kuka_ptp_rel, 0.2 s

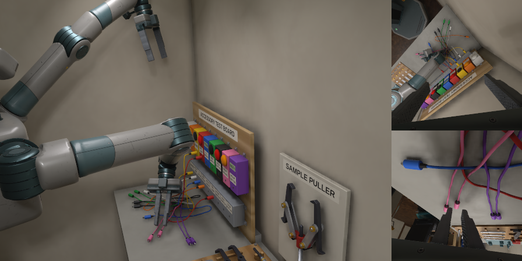R joints 93 9 -124 82 -62 98 23, 498 -147 904, -53 -47 -71, 67 -74 0, 22. L joints 138 -16 135 28 57 111 126, 697 89 1486, 13 -19 -97, 82 57 0, 128. Torso joints 753. Base. Camera -49 -1100 1572, 59 76 -28, 78 -62 -6

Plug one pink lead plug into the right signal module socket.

R: PTP_REL {A1 -0.96, A2 0.00, A3 -0.50, A4 -0.30, A5 -0.58, A6 -0.65, A7 0.55}
L: PTP_REL {A1 0.02, A2 -0.01, A3 0.00, A4 0.07, A5 -0.01, A6 -0.02, A7 -0.05}
